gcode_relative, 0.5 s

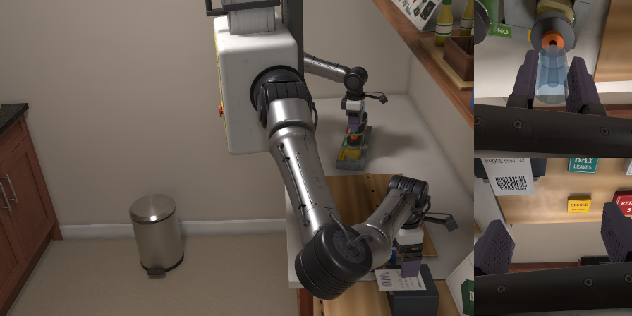R 280 -350 1067, 0 0 -100, 0 -100 0, 94. L 400 438 1026, 0 1 -100, -39 -92 -1, 31. Base. Camera -105 -1217 1861, 3 87 -49, 99 -8 -8

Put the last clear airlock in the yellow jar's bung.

T2 G91 G1 X0.4 Y0.2 Z-19.5 A0.0 B0.0 C0.0 S26.1
